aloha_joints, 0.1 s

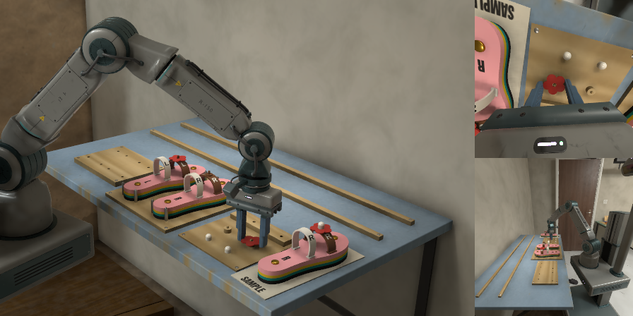R joints 71 36 8 92 -6 53 -67, 291 -502 23, 0 0 -100, -10 99 0, 43. Torso joints 394. Base. Camera -775 -1236 719, 75 55 -37, 60 -80 3
[1.232, 0.628, 0.134, 1.603, -0.100, 0.920, -1.164, 0.39, 0.394, 0.000, 0.000, 0.000]

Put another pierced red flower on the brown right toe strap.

[1.233, 0.618, 0.135, 1.599, -0.098, 0.935, -1.165, 0.36, 0.394, 0.000, 0.000, 0.000]
